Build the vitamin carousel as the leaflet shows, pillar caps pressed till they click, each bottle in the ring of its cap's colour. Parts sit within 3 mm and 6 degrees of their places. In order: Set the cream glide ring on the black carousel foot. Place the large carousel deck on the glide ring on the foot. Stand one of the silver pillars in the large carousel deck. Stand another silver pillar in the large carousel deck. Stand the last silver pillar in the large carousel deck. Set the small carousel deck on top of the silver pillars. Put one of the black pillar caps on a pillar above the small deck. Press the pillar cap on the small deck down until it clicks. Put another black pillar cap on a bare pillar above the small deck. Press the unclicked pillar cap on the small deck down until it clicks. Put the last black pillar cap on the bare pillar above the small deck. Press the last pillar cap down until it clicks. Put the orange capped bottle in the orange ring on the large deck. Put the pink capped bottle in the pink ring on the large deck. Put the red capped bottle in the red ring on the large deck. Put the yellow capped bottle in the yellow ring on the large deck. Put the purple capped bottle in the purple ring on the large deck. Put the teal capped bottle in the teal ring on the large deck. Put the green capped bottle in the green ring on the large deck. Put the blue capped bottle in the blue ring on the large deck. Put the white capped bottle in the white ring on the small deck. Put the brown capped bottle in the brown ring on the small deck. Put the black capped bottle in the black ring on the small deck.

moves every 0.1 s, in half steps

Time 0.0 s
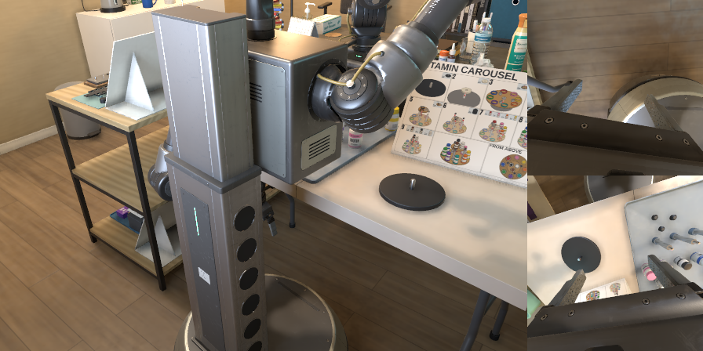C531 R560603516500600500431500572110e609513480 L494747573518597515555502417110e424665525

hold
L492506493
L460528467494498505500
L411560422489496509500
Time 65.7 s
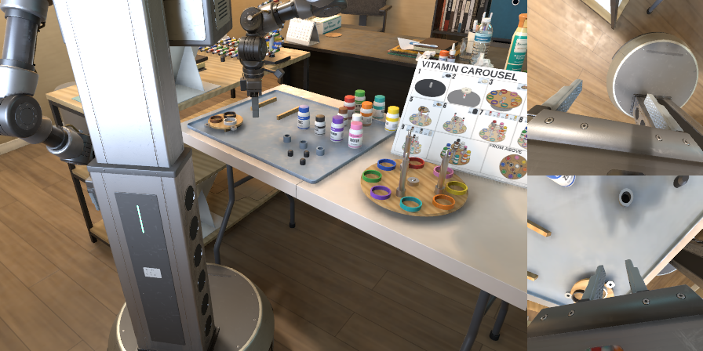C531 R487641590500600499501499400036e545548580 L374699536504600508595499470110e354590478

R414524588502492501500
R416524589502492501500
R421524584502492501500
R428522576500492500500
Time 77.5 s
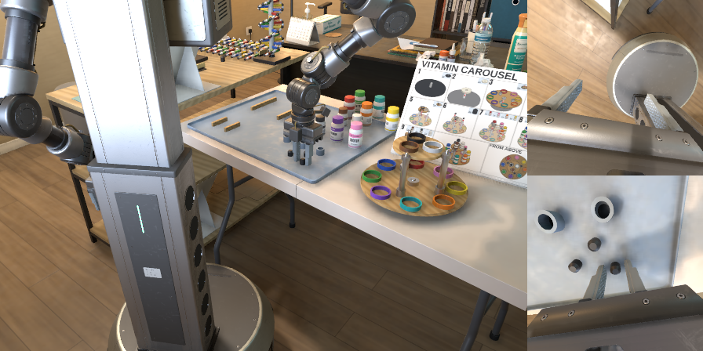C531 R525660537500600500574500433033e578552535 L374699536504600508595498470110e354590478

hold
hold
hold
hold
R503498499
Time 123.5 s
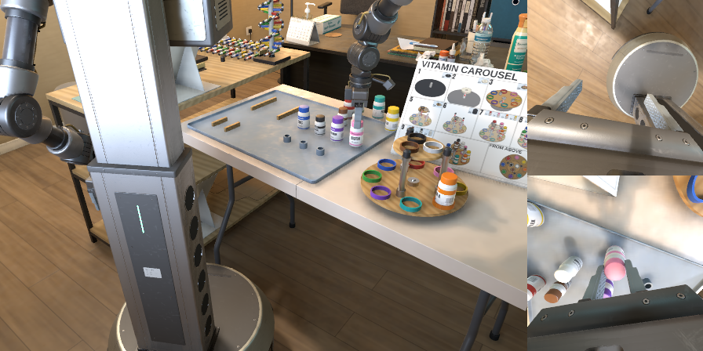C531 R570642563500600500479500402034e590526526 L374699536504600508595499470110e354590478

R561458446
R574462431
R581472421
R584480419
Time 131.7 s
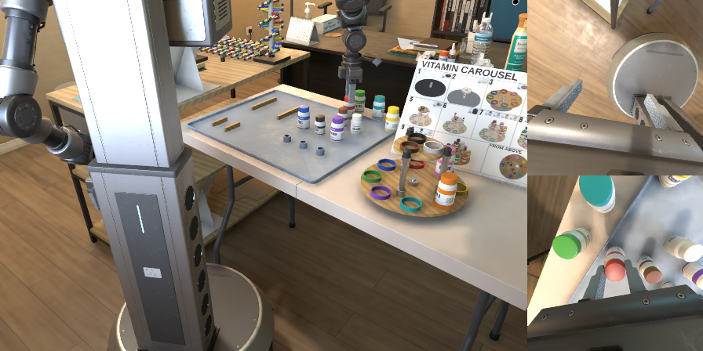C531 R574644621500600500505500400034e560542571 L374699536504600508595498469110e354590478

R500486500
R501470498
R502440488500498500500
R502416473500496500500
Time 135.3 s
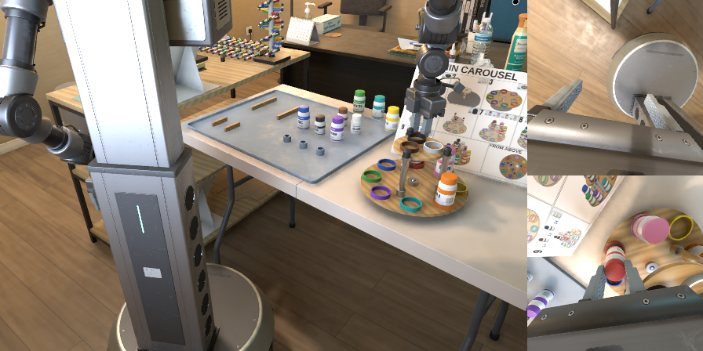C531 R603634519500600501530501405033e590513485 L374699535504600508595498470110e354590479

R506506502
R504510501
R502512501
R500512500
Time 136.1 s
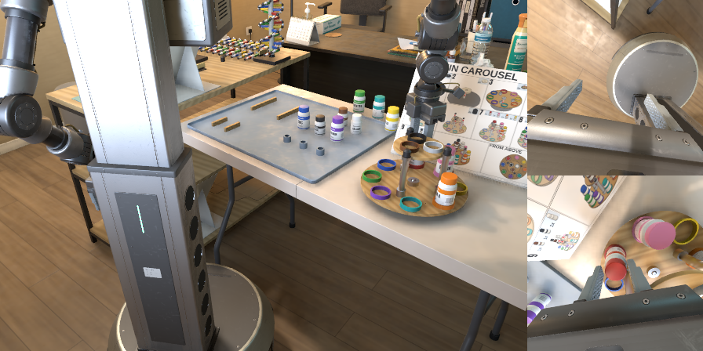C531 R604638520500600501531501405045e591515488 L374699535504600508595498470110e354590479

hold
hold
R498496499
R497486501
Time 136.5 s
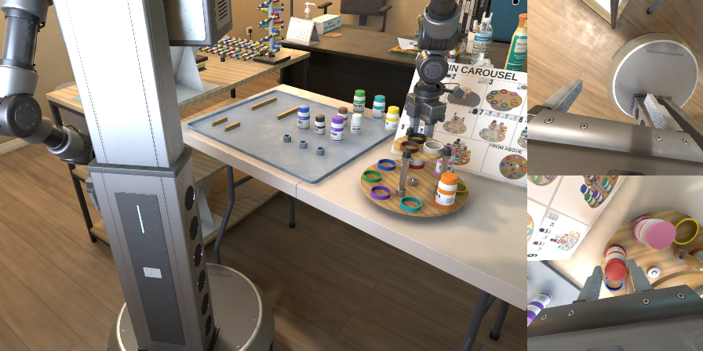C531 R604638520500600501531501405045e591515488 L374699535504600508595499470110e354590479

R496472505500496500500
R489456515500486500500
R480444523497472501500
R470440535497464503500
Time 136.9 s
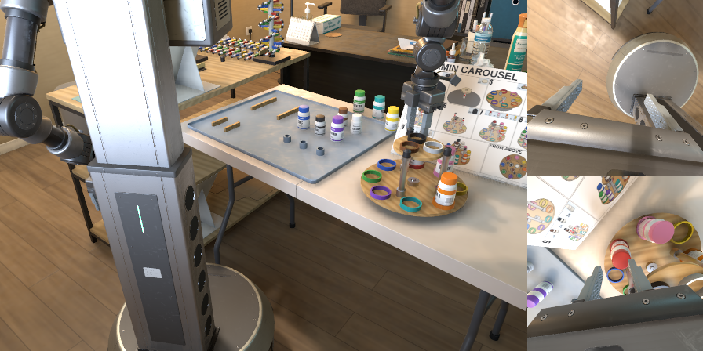C531 R601629523500600500542500409045e590512485 L374699535504600508595499469110e354590479

R463442545497458503500
R457446551498456506500
R455450557496456505500
R455456557497458503500
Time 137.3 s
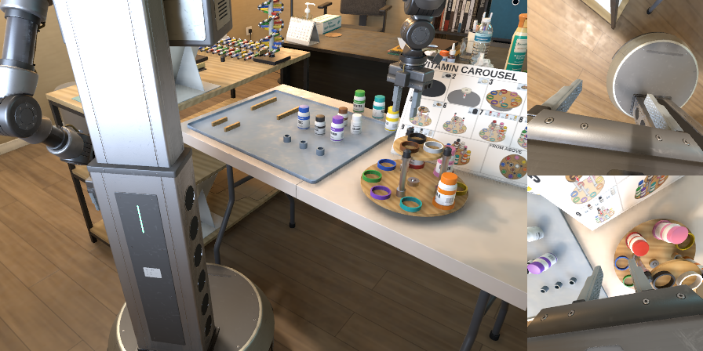C531 R593619532498600498566500425045e590511485 L374699535504600508595499470110e354590479

R454458559497458503504
R456460562497458503500
R459460565497456503500
R466462569495456503500
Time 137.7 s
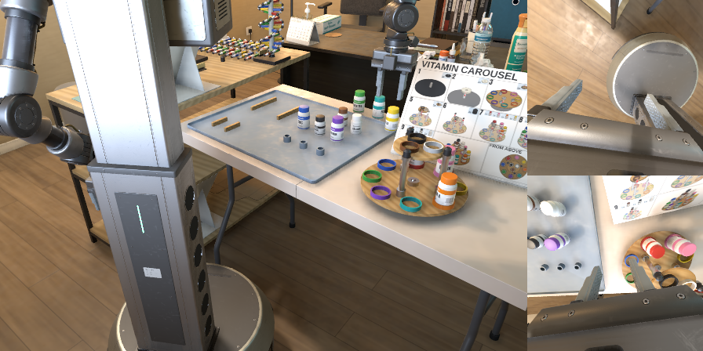C531 R585611544497600496584500446049e592514492 L374699535504600508595499470110e354590479

R475464572495456503500
R488468578495458503500
R502470580496458501500e503510583
R512474581496458501500e499500584
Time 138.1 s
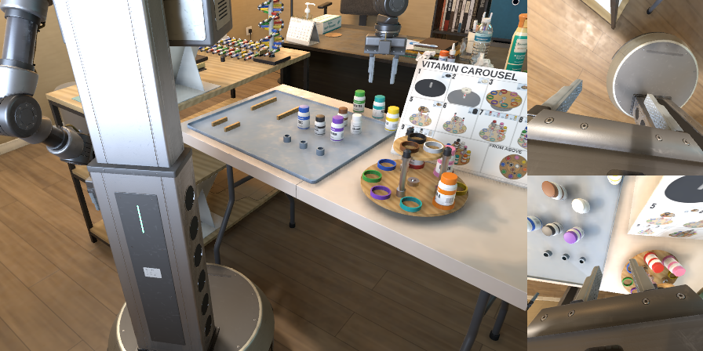C531 R584605559498600492596500472049e593517506 L374699535504600508595499469110e354590479

R523476581496456501500e496490587
R531482575496456501500e494486586
R537482575496458501500e488482584
R544486573496458499500e486476584
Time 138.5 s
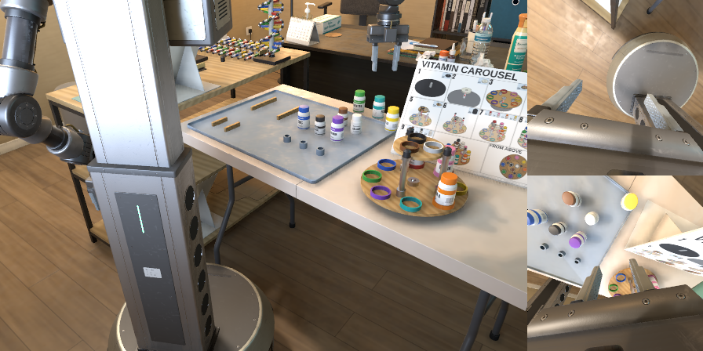C531 R589601573499599489600501500049e591515522 L374699535504600508595499469110e354590479

R549490570496458499500e479476581
R553496565497458497500e482480578
R550502560496460499500
R545522552496460499500
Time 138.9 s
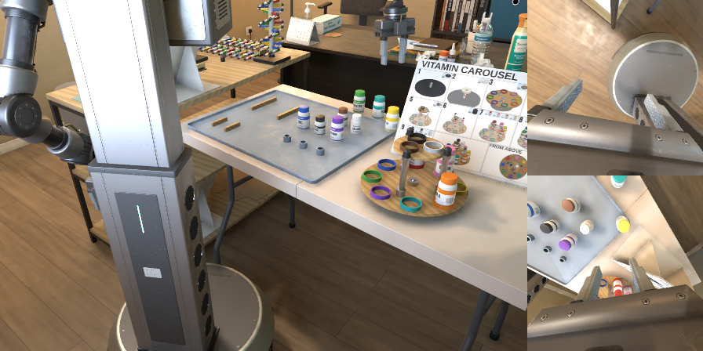C531 R599601585503599486596501527049e587511538 L374699535504600508595498470110e354590479

R539546544497460497500
R530568530497458497500
R523578522499456497500
R515584513499456497500
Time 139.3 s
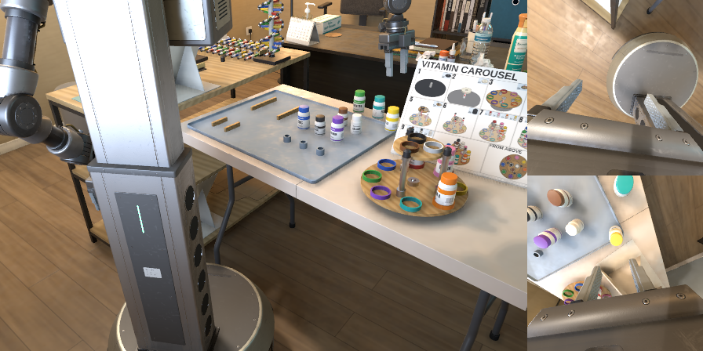C531 R604613592508599486585500553049e582516549 L374699536504600508595498469110e354590479

R510588509499460497500
R506596506499474497500
R503596503499488497500
R502580501
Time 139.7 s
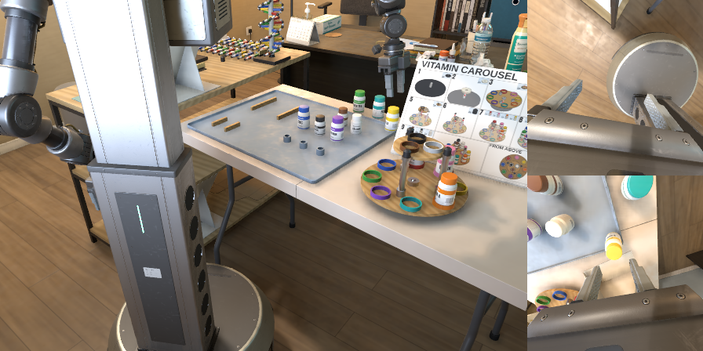C531 R606631593512598486576500565049e578527555 L374699536504600508595498470110e354590479

R500554500
R500526500
R498508499502500501500
hold
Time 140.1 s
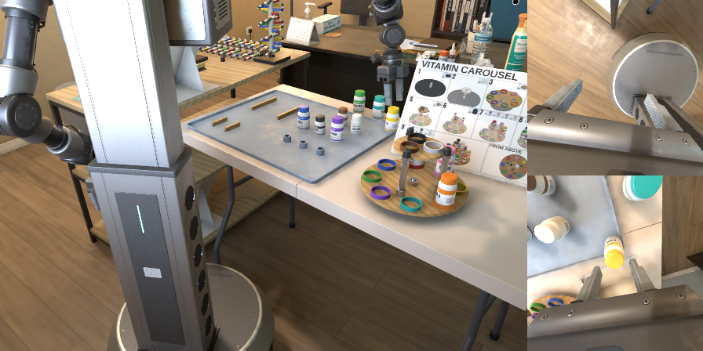C531 R606636592512598487576500565049e575532557 L374699535504600508595498469110e354590479

hold
hold
R502508501
R503516499
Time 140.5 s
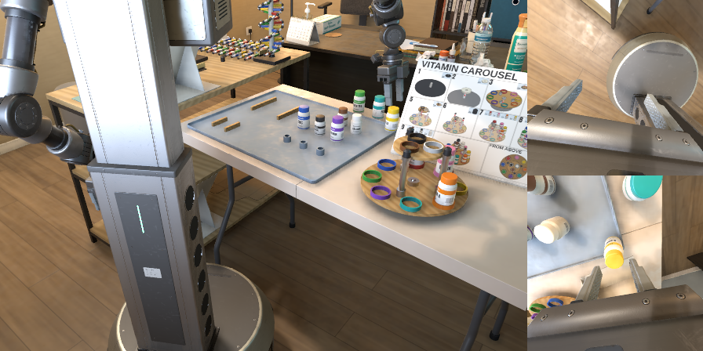C531 R606636593512598487576500565049e575532557 L374699536504600508595498469110e354590479

R501530498
R500538500
R500536500
R500524500
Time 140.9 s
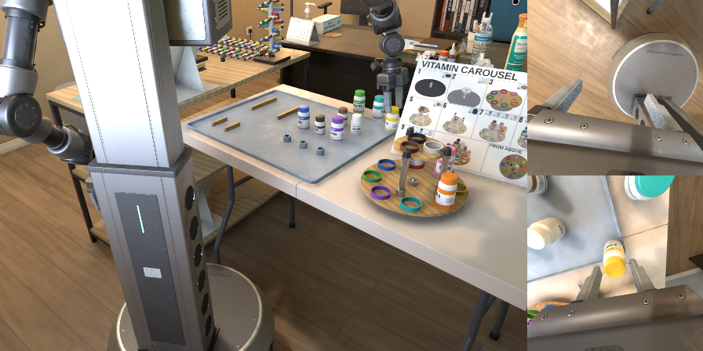C531 R606643592511598487576500565049e572537559 L374699536504600508595498470110e354590479

R499510502
R500504500
hold
R501500498499500502479
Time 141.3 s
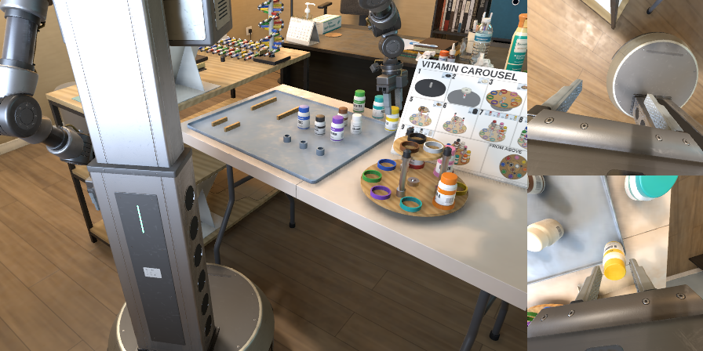C531 R606644592512598487576500565049e571539559 L374699535504600508595498470110e354590479

hold
hold
hold
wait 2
R500498500500500500492
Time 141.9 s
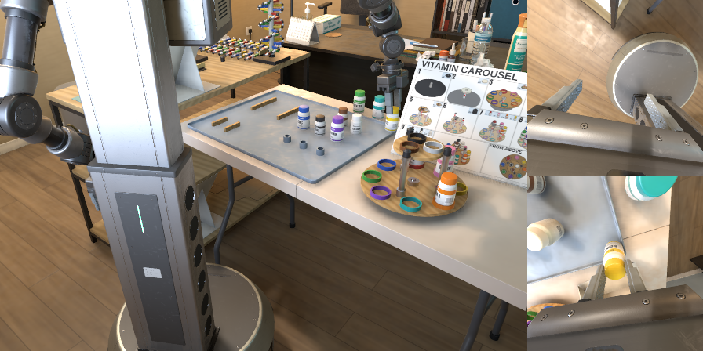C531 R606644592511599487576500565034e571539559 L374699536504600508595498470110e354590479

R500486500
R496470499500500500504
R485444489
R465426477500502500500
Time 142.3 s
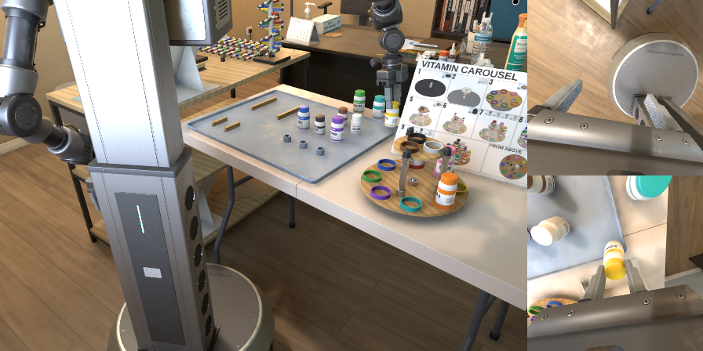C531 R604638591511598487576500565034e575534557 L374699536504600507595498470110e354590479

R444426457500510500500
R426440443500520500500
R422454434499532502500
R430460430499538502500
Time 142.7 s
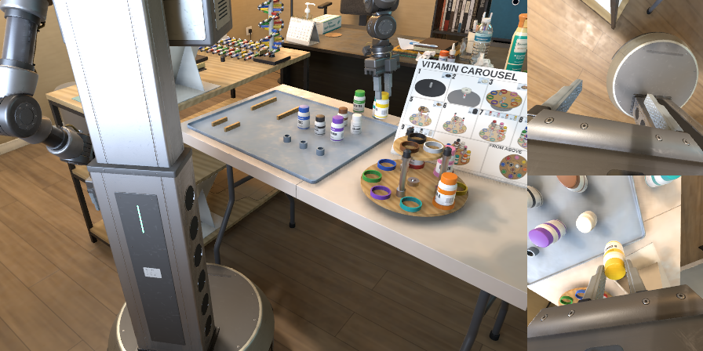C531 R591626581509599486584500554034e584524542 L374699535504600508595498470110e354590479

R449466421499542502500
R467468412499544502500
R494470406499546502500
R513474404499546502500
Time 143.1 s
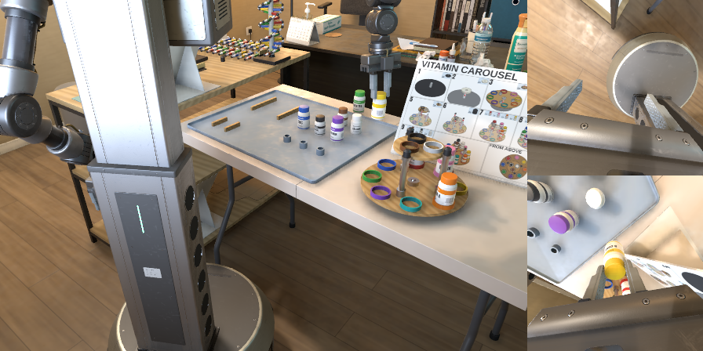C531 R586621566505599484595500531034e590520527 L374699536504600508595498470110e354590479

R535478408500544500500
R548482412498544499500
R557484417498544499500
R559486420500544500500
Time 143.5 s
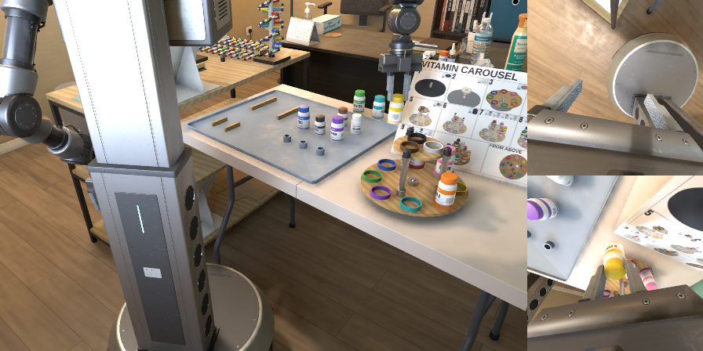C531 R596617548499598483600500499034e592518510 L374699535504600508595498470110e354590479

R559486420500542500500
R559486420500542500500
R559486420498542499500
R557488419498544499500
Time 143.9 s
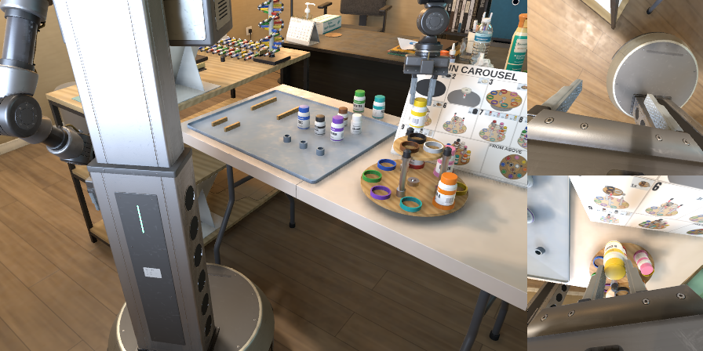C531 R607614533495598483596500471034e592516497 L374699535504600508595498470110e354590479

R554488416498544499500
R548488412501544498500
R541490408501544498500e487496441
R534492406500544500500e487498441
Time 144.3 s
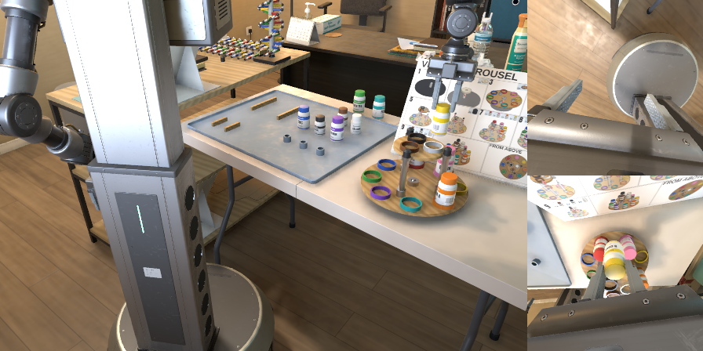C531 R616613518491598485585500448034e591514486 L374699536504600508595498469110e354590479

R526496405500542500500e487502441
R516498402500542500500
R508504400498542499500
R501512402500544500500
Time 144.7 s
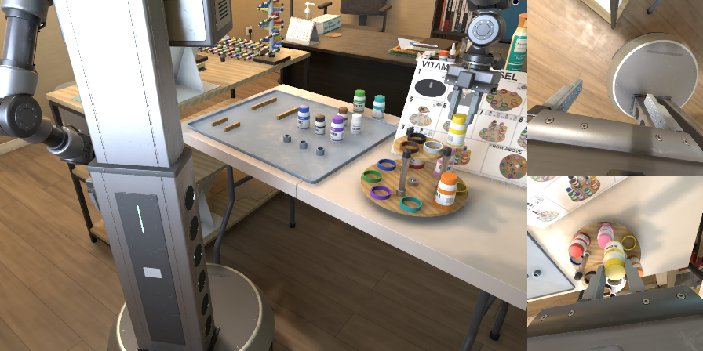C531 R619613497486598489564500424034e587513475 L374699536504600508595498470110e354590478

R500534414500542500500
R498556432500540500500
R500580460498528499500
R502590482499518497500
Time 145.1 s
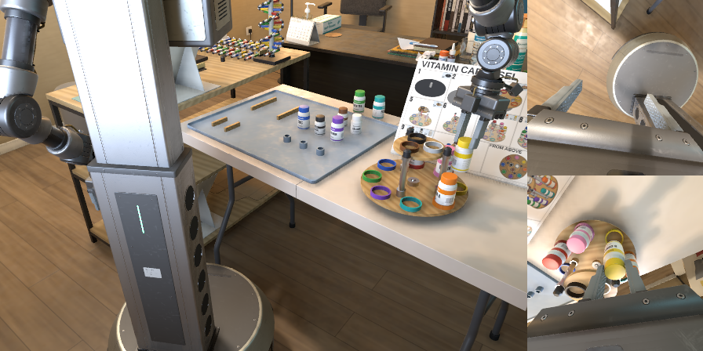C531 R619625486484598492545500411034e586515472 L374699535504600508595498469110e354590478

R501574496e517514547
R501550498e514506542
R497522497500500500500
R498508499
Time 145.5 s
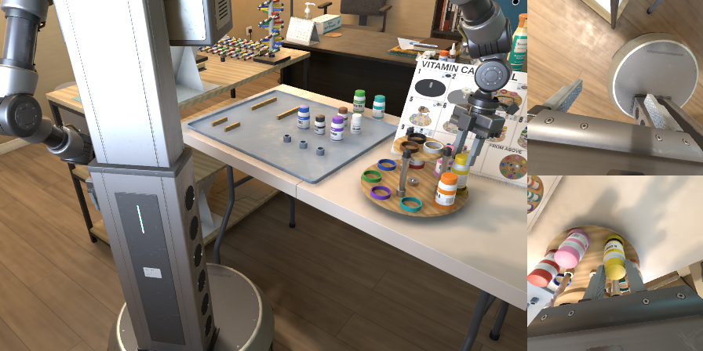C531 R619634486484598492543500410034e589517480 L374699535504600508595498470110e354590479

hold
R500500500
hold
R500500500
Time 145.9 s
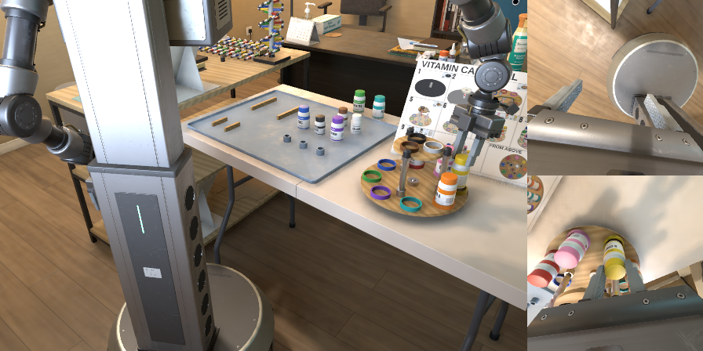C531 R619634486484598492543500410034e589517480 L374699536504600508595499469110e354590479

R501504498
R503508499
R503512499
R502512501
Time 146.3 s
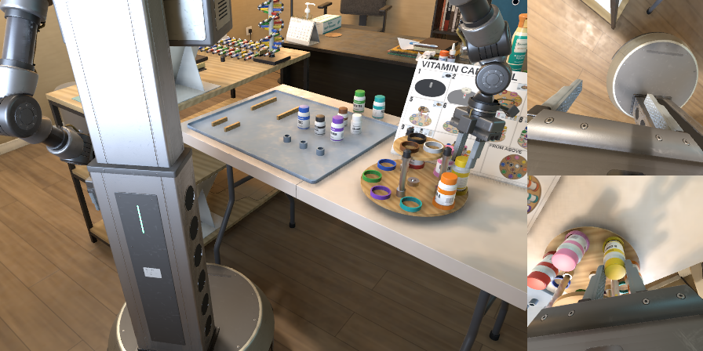C531 R620636485484598492543500410034e589518482 L374699535504600508595499469110e354590479

R500512500
R498512499500500500512
R498510499
hold
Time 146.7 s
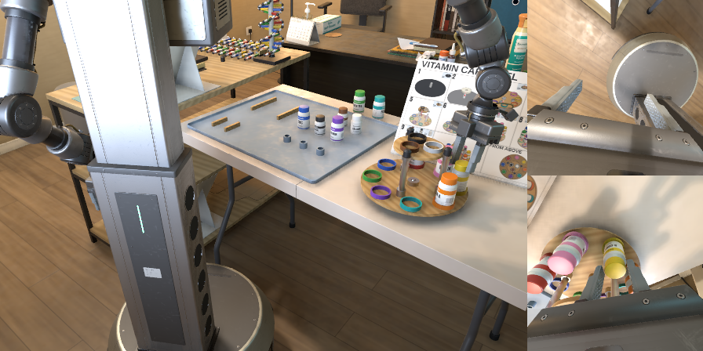C531 R620638485484598492543500410046e590518486 L374699535504600508595498470110e354590479

hold
R500500500
hold
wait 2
R500498500
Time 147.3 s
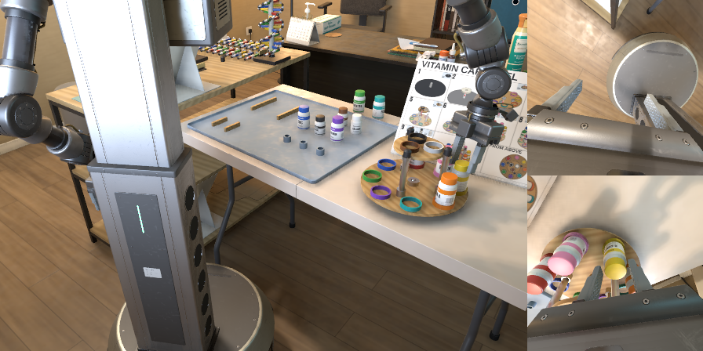C531 R620638485484598492543500410046e590518486 L374699535504600508595498470110e354590479

R498488499
R498472499e496482478
R497446503e494466460
R495424511e488456450
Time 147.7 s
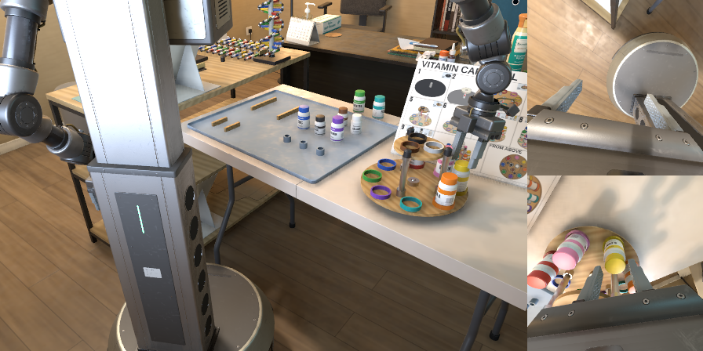C531 R620633485484598493543500410046e589515482 L374699536504600508595499470110e354590479

R483426534503500499500
R471444560
R457470585503500497500
R449492601501500496504
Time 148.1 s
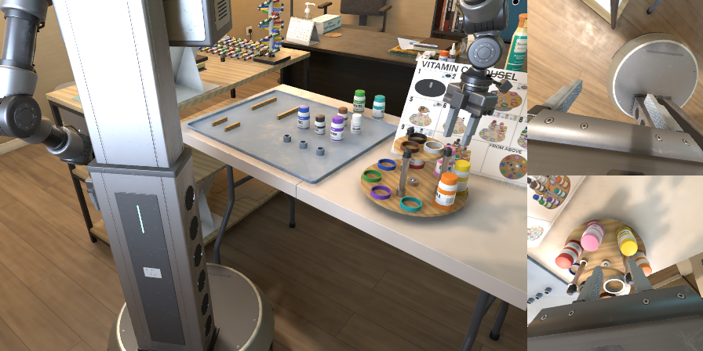C531 R615622494486599494543501410046e587509475 L374699535504600508595498469110e354590478

R443504608501500496500
R441508609501500496500
R440510605504500495500
R439510602504500495500
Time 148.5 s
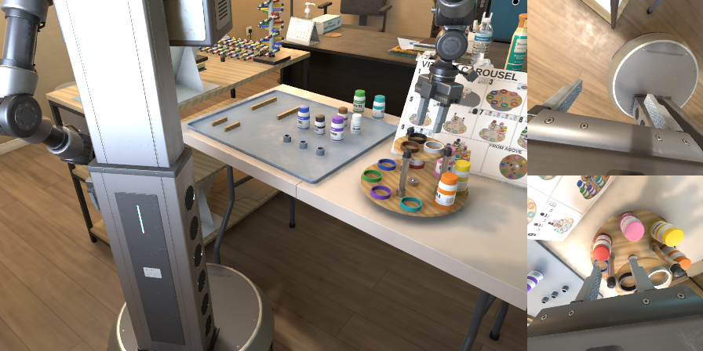C531 R604623515489599495543500410050e589511480 L374699536504600508595499470110e354590479

R437510602504500495500
R435512601
R433514601501500496500
R433516599501500496500
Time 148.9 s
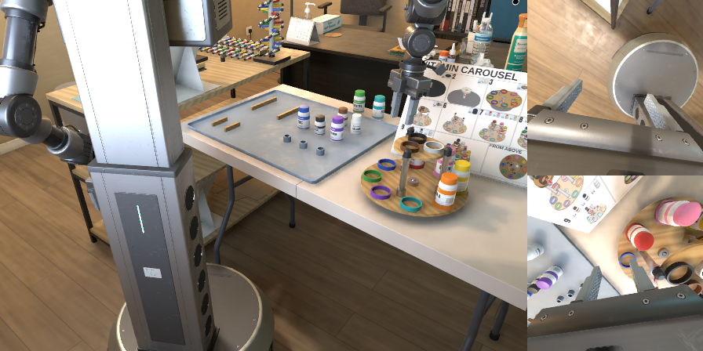C531 R592625534492600496543500410050e591515491 L374699535504600508595499470110e354590479

R430518597504500495500
R428518597504500495500
R426520594504500495500e500528594
R426520594502500494500e495528603
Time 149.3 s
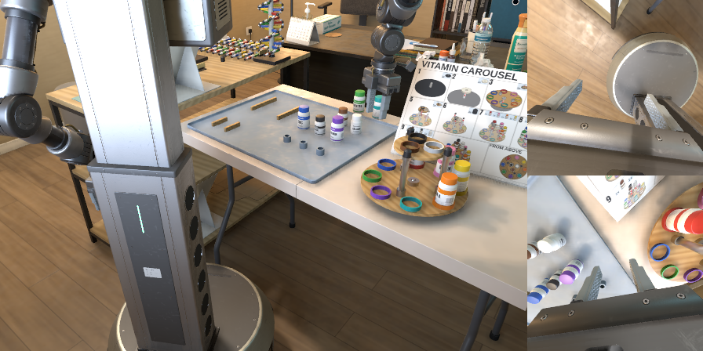C531 R578629552495600498543500410050e592521507 L374699535504600508595499469110e354590479

R426522594e489526608
R424524589501500496500
R428522582503500497500
R435522572504500495500
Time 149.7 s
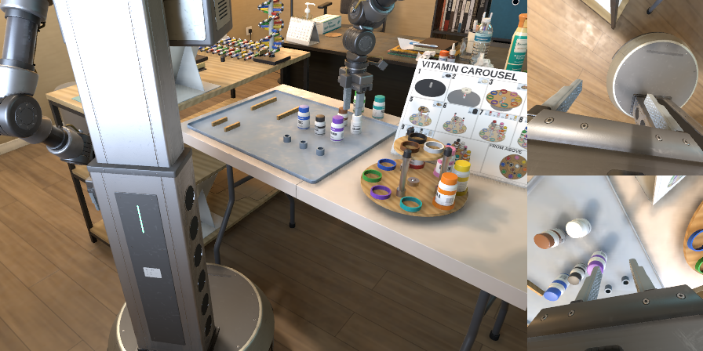C531 R564633569498600499543500410050e589527527 L374699536504600508595498470110e354590479

R452518554
R468514534
R487508515
hold
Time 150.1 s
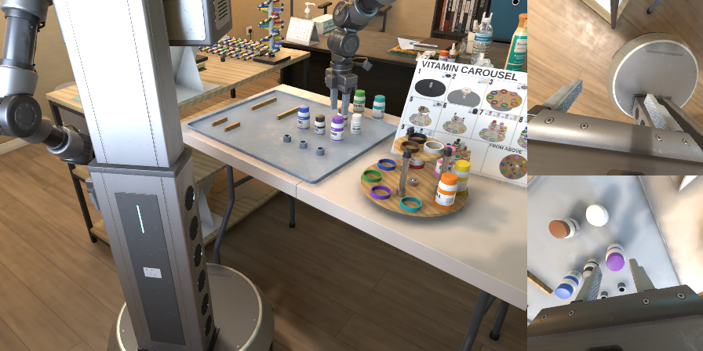C531 R557636577500600500543500410050e586531536 L374699536504600507595498470110e354590479

hold
R498500499
hold
R498504499
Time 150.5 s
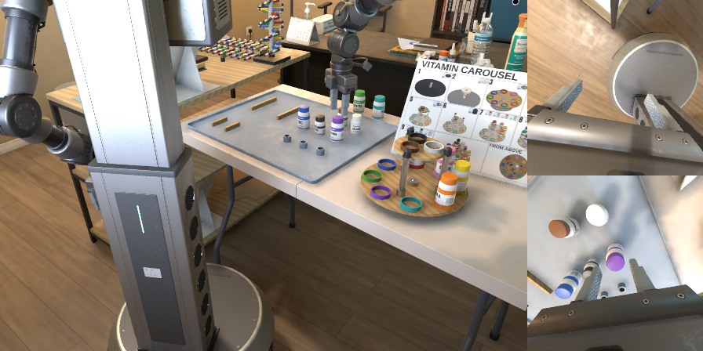C531 R557636577500600500543500410050e586531536 L374699535504600508595498469110e354590479

R498510499
R499522497
R499534497
R499538497
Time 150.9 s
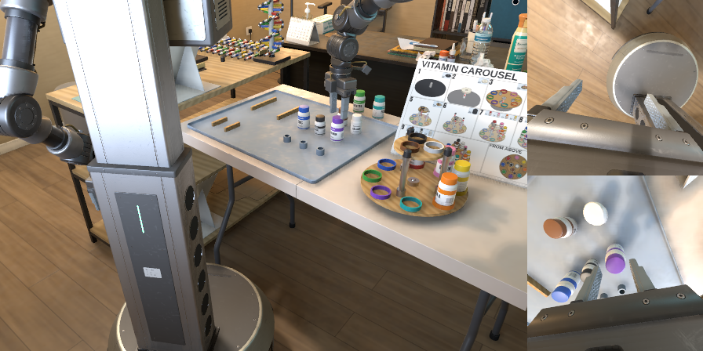C531 R556640577500600500543500410050e585533537 L374699535504600508595498470110e354590479

R500530500
R500518500501500498500
hold
hold
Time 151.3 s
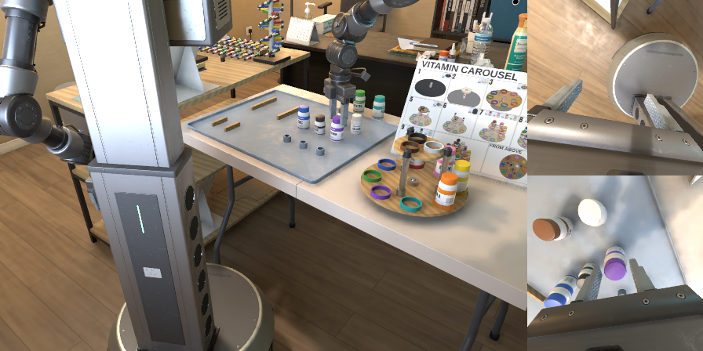C531 R556644576500600500543500410050e584535538 L374699536504600508595498470110e354590479

hold
R500500500500500500479
hold
hold
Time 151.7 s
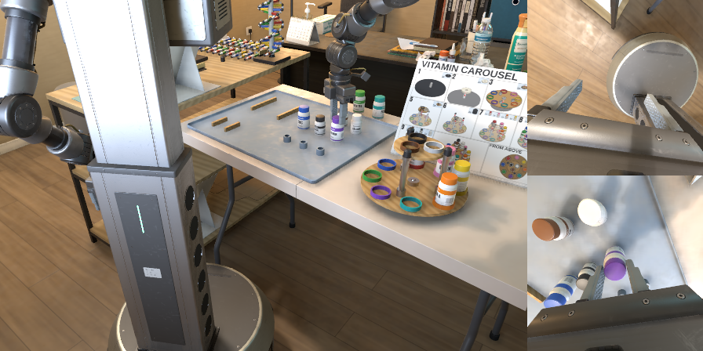C531 R556644576500600500543500410035e584535538 L374699536504600508595498469110e354590479

hold
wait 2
R500492500500500500492
R501478496
R504460480500500500504
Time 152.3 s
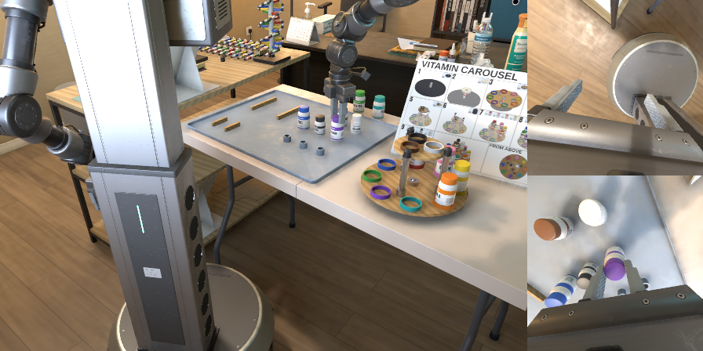C531 R557643576500600500543500410033e584534537 L374699536504600508595498470110e354590479

R505444451
R510440421
R514450395
R517466380
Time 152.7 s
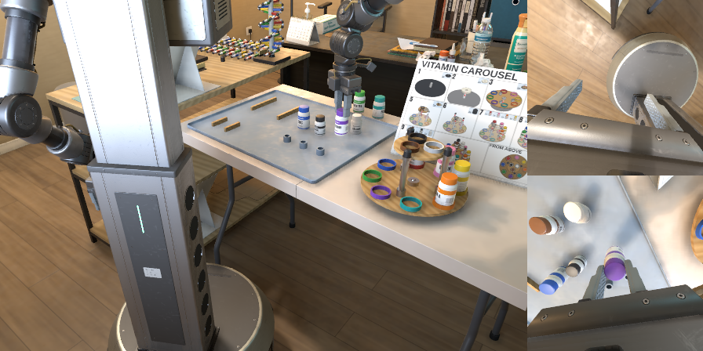C531 R558633564501600500543500410034e589528524 L374699536504600508595498470110e354590479

R517478373
R516486375
R518490376
R519494374
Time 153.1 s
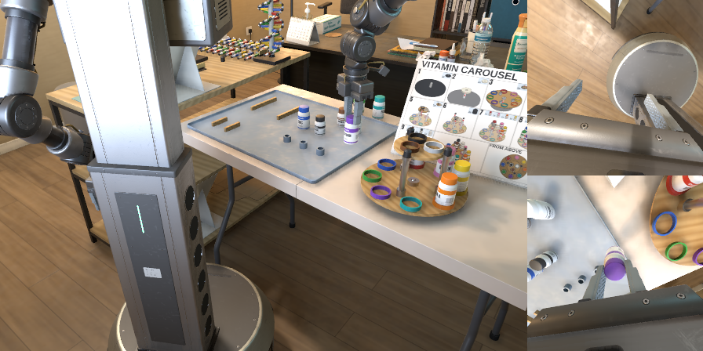C531 R562630540501600500543500410034e592521502 L374699536504600508595498470110e354590479

R517498373
R517500371e485452395 Le500500500
R519502374e479452401
R519506374e475454406
